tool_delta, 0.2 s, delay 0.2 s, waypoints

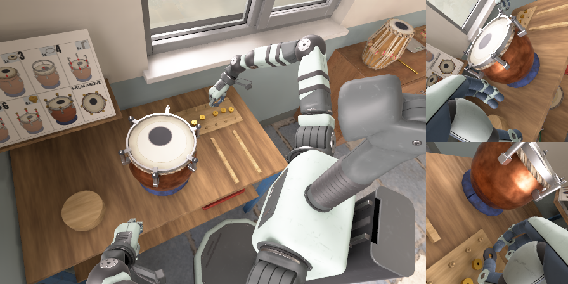R 122 837 741, 0 100 0, -79 0 -62, 7, tips 15 25 91, 15 51 92, 6 37 55, -8 35 49. L -105 689 132, 3 100 0, 9 0 -100, 43, tips 13 -12 105, 20 -67 105, 5 -67 105, -8 -34 55. Base. Camera 1012, 11 83 54, 99 -13 0

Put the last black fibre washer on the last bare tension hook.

R486589420500500500493t500505498i501495498m500500500r500500500 L500500500500499501499t500500500i500500500m500499500r500500500 B500500500
